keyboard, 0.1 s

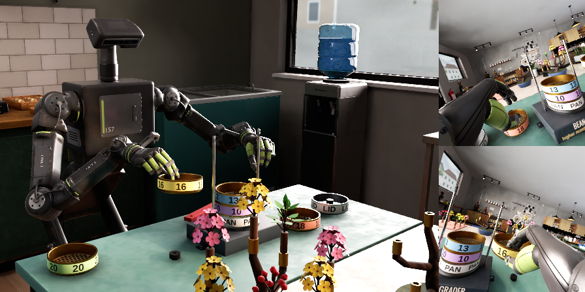R -129 411 1417, 65 65 -39, 26 -67 -69, 4, tips 15 35 124, 24 57 125, 7 52 124, -10 43 56, -22 42 51. L 134 423 1613, 8 71 -70, -50 64 59, 27, tips 15 -26 125, 24 -67 125, 6 -68 126, -10 -40 66, -21 -39 60. Base. Camera 587, 0 22 98, 100 -1 0

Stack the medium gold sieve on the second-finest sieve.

R> d12 r8 w19 q3 x4
